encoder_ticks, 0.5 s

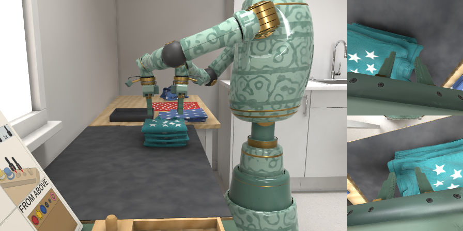R joints 44 8 -64 103 93 -141 115, 361 5 920, 5 0 -100, -22 98 -1, 42. L joints 72 11 -85 72 103 -101 -75, 492 35 919, -4 -2 -100, 23 -97 1, 42. Torso joints 403. Base. Camera 144 1400 1180, 17 -97 -20, -98 -17 -1
2543,2134,1317,3216,3105,445,3351,42,2871,2177,1079,2864,3225,899,1192,42,403,0,0,2048

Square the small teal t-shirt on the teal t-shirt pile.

2535,2116,1292,3173,3063,451,3340,42,2837,2198,1093,2876,3179,956,1151,42,403,0,0,2048
